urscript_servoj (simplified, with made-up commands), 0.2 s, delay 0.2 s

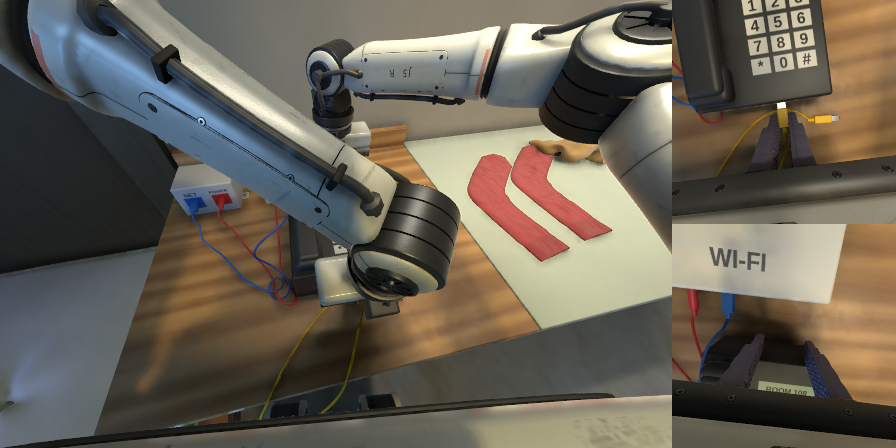R joints 104 7 -108 67 -71 81 49, 537 -28 54, 0 0 -100, 11 -99 0, 60. L joints 121 -5 -107 116 98 -68 -57, 307 -53 45, 26 3 -96, 10 -99 0, 14. Torso joints 259. Base. Head -4 50. Camera 146 -5 424, 64 -5 -76, -7 -100 0
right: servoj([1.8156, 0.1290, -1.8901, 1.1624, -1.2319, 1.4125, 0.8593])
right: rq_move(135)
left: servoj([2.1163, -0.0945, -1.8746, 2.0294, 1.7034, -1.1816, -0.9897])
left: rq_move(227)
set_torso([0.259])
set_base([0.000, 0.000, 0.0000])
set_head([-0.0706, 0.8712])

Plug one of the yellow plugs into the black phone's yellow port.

right: servoj([1.8154, 0.1335, -1.8866, 1.1789, -1.2166, 1.4298, 0.8693])
left: servoj([2.1179, -0.0839, -1.8928, 2.0115, 1.6763, -1.1877, -1.0091])
left: rq_move(255)
